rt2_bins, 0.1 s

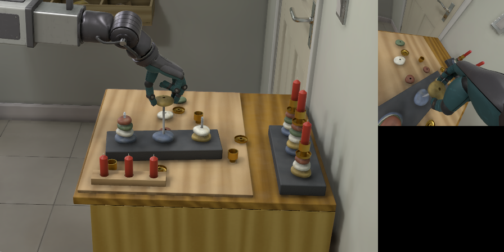R 698 -51 962, -2 -2 -100, 94 34 -2, 42, tips 15 18 122, 23 75 123, 7 73 124, -8 28 65, -17 31 57. Base. Camera 572 -1483 1667, 12 87 -48, 99 -12 3

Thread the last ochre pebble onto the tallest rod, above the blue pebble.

0 128 128 127 128 128 128 182 128 128 128 128 128 128 128 128 128 128 128 128 128 128 128 128 128 128
